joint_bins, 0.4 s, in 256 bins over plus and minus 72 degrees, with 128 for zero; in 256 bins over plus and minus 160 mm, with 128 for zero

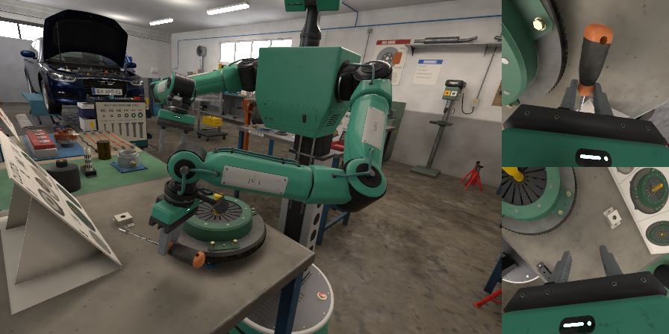R joints 64 53 -70 127 -116 85 8, 510 -191 212, 28 13 -95, 86 -47 19, 50. L joints 53 17 -57 76 52 -85 -24, 687 65 78, 14 -17 -98, 93 35 7, 27. Torso joints 731. Base. Camera 948 489 445, -74 -59 -33, -64 76 9

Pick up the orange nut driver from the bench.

136 122 129 126 140 128 102 116 123 132 137 139 131 121 156 0 128 128 128 128
